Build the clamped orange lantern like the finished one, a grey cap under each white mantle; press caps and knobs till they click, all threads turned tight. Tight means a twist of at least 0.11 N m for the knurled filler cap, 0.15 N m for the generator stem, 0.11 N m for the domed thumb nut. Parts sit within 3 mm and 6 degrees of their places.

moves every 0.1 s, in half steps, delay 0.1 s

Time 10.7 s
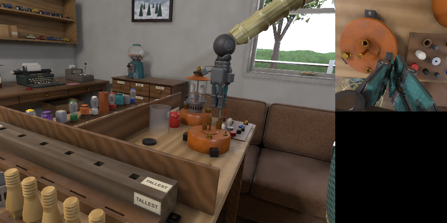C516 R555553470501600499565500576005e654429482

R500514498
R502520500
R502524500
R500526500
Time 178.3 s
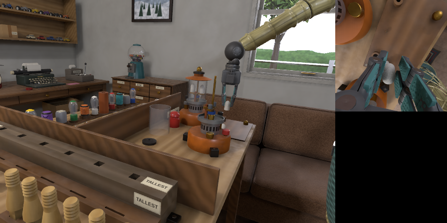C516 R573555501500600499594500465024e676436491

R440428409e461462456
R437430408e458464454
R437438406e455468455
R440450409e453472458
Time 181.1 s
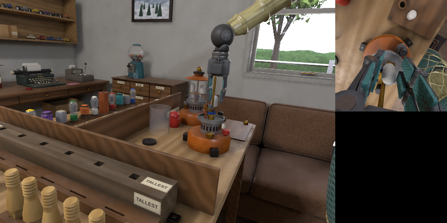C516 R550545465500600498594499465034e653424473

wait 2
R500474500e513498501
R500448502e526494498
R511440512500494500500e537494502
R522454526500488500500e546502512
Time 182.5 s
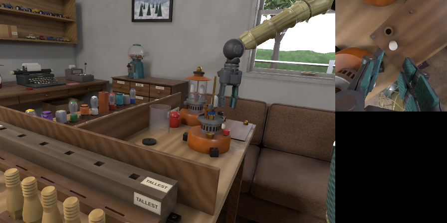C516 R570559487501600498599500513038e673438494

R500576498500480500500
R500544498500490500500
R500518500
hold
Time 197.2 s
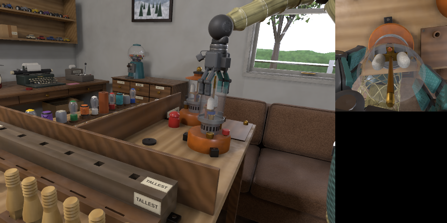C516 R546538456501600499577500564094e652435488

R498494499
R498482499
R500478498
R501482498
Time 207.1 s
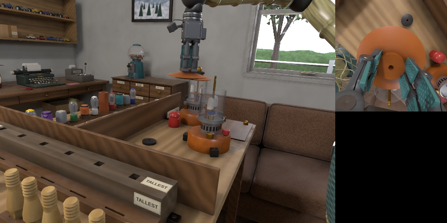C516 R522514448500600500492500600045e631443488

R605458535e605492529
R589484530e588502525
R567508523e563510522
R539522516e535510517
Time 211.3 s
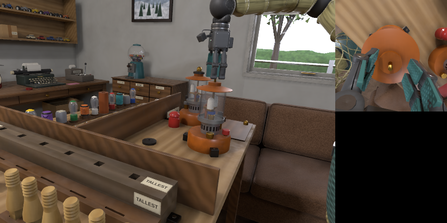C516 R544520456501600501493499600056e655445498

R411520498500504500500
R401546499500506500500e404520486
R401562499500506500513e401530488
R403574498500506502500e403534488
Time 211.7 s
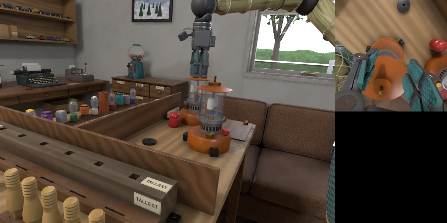C516 R527522456502600500496500600056e638446494

R409580497500506502500e409538487
R415586497500508502500e412542486
R419590498500508502500e417546487
R424594499500506502500e421550488
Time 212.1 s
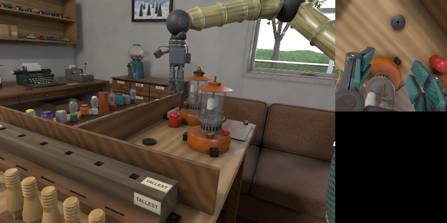C516 R507539456502600500501500600069e617454491

R430600500500506502500e425556487
R438604500500508502500e432558489
R447606500501508504500e439560492
R461606499e450556495
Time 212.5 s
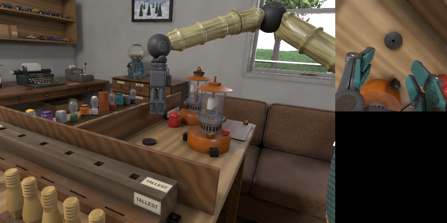C516 R492560455502600500506500600069e601466488

R477602497500504502500e460552497
R490576500e475536500
R500548500e488522503
R502518500
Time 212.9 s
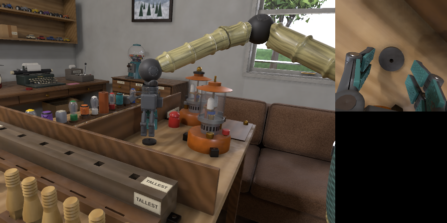C516 R486580455502600500509500600069e592477487

hold
hold
R500518500
R500532500500502500500
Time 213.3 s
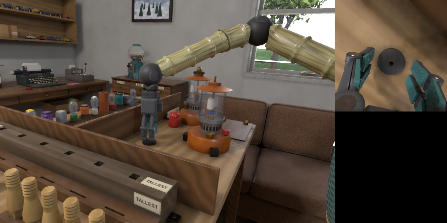C516 R486583455501600500509500600069e591478487

R500532500
R500520500
R502510500
hold
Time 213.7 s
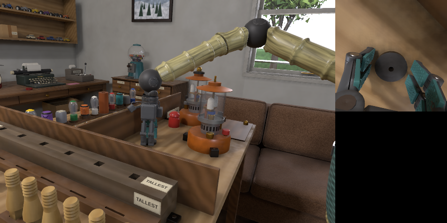C516 R486589455501600500510500599069e590480487

hold
R500498500500500500460
R500498500500500500460
R500498500500500500460
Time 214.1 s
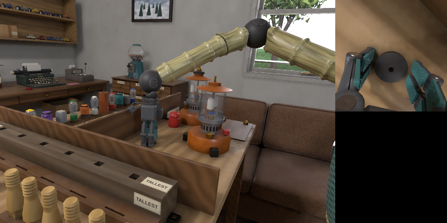C516 R486589455501600500510500599066e590480487

R500500500500500500490
R500500498500500500490
R500500498500500500490
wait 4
R500470500e509490502
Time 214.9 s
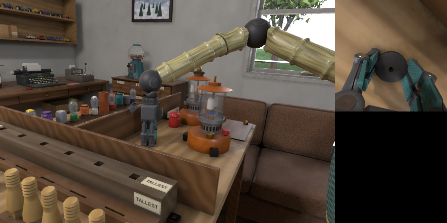C516 R486589455501600500510500599054e590480487

R502438500e517474502
R513406501e531452501
R525392500e544440502
R539384499e557436505
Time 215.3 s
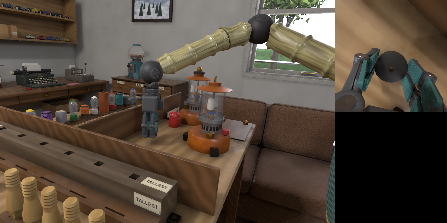C516 R487578455501600500510500599054e593475487

R551386500e563436508
R560390500e570438508
R566394501e574442509
R570398500e578446508
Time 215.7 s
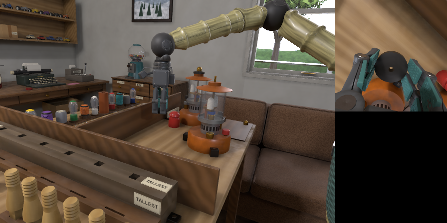C516 R497553456500600500510500599054e607461489

R574398499e580448508
R580402500e584452509
R582406501e588456508
R587412502e590462508
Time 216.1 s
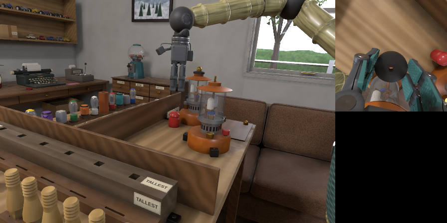C516 R513531456500600500510500599054e625449491

R593418501e594466509
R595432500e594474509
R593450501e589482510
R576484501e571494512
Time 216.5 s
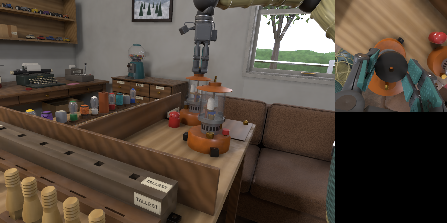C516 R533514456500600500510500599054e646442493

R556510501e548502513
R531526501e523508511
R512528499e506508509
hold
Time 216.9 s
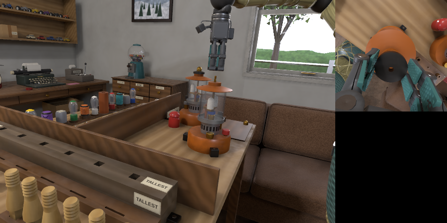C516 R545514456501600500510500600054e657442495

R500506500
hold
hold
R500506498
R501512498
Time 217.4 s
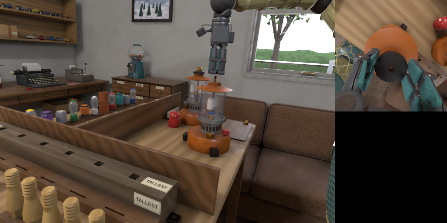C516 R546516456501600500510500599054e657442496

R502514500
R500514500
R500518500
R500524498
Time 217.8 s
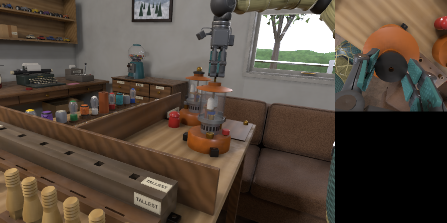C516 R546519456501600500510500599054e657443497

R500524498
R500520500
R500510500e497508507
hold
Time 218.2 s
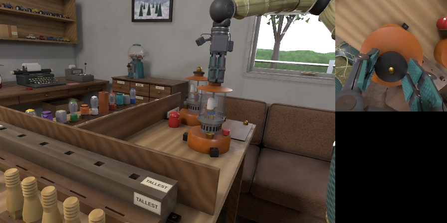C516 R546524456501600500510500600054e656444497

hold
R500502498500498500512
hold
hold
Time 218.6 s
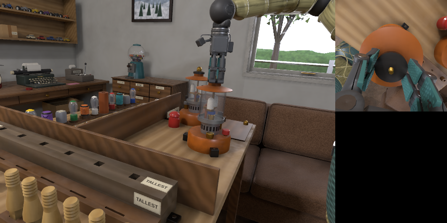C516 R546525456501600500509500600059e656444498

hold
R500498500
hold
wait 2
R500476502
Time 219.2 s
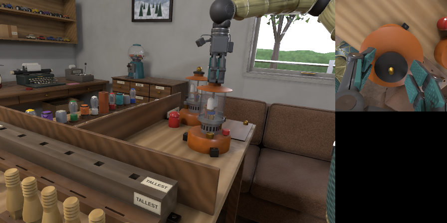C516 R546525456501600500509500600066e656444498

R506452507
R522448522500498500500e537496502
R541464542502496500500e555510516
R559492568500494500500e575528530
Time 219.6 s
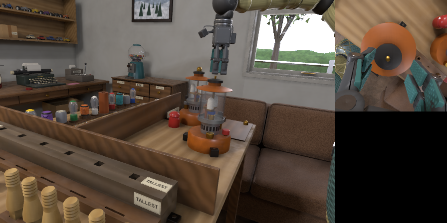C516 R549516459501600500508500600066e660443497

R575514583500492500500e589542539
R582532588500490500500e594552542
R580544588500488500483e592558540
R576554587500488498500e586564535
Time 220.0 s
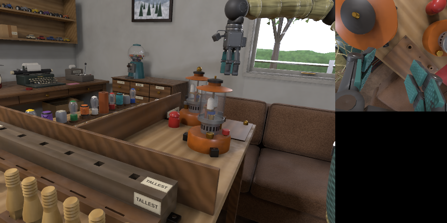C516 R565520477500600500502500600066e678451505

R575560585501488498468e583566530
R575566581502488500500e580568526
R572570578502488500500e579570522
R570576578502488500500e574574520
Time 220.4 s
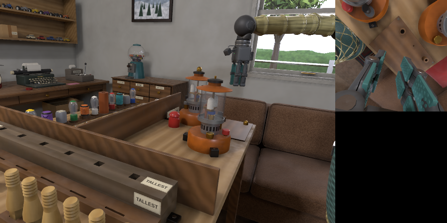C516 R581533495500600500492500600031e697466512

R567580577501486498500e572574516
R564582573500488498500e566572511
R562586570500488500500e565574507
R561590566502490500500e561572504
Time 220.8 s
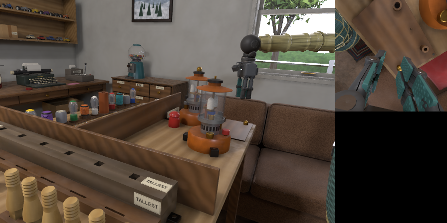C516 R596551512501600499483501599031e713482516

R555594561502490500500
R544596549502492500500
R533590537502494500500
R519564520502496500500
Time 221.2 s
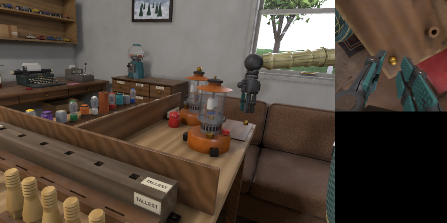C516 R607571524501600500476500597031e724497516

R508536508502498500500
R500514500
R500504498
hold
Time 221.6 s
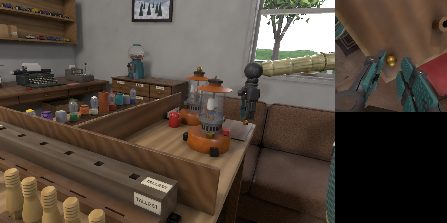C516 R609579526501600500475500597031e726500517

hold
R498518499
R498538499e493512506
R498540499e493512506
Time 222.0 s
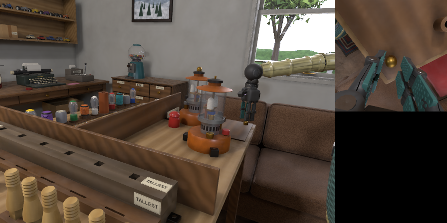C516 R609582526501600500475500597031e726500517

R500528500e495508503
R500512498e500506502
hold
hold
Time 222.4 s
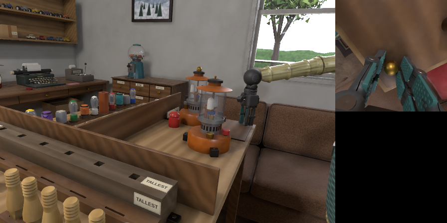C516 R608587526501600500475500597031e725502518

R500500500500500500469
hold
hold
hold
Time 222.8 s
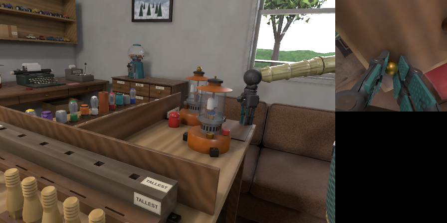C516 R608587526501600500475500597020e725503518

hold
hold
R497470495500490500500
R489440488500476500500
R475416471500458500500
